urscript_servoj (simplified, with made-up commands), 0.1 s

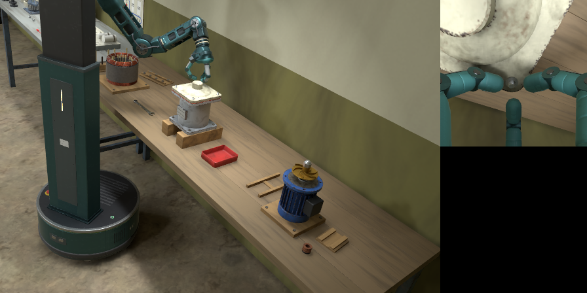R joints 73 33 95 -32 -100 -139, 171 -480 235, 0 -1 -100, 60 80 0, 26, tips 0 -22 137, 19 11 137, -18 11 137. Torso joints 728. Base. Camera -1539 -1151 986, 82 25 -51, 37 -92 13
servoj([1.2658, 0.5715, 1.6545, -0.5596, -1.7371, -2.4255])
rq_move(210)
set_thumb([0.000, -0.022, 0.137])
set_index([0.019, 0.011, 0.137])
set_middle([-0.018, 0.011, 0.137])
set_torso([0.728])
set_base([0.000, 0.000, 0.0000])

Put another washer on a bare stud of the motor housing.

servoj([1.2654, 0.5924, 1.6738, -0.5637, -1.7720, -2.4474])
rq_move(209)
set_thumb([0.000, -0.022, 0.136])
set_index([0.018, 0.010, 0.137])
set_middle([-0.018, 0.010, 0.137])
set_base([0.000, 0.000, -0.0002])
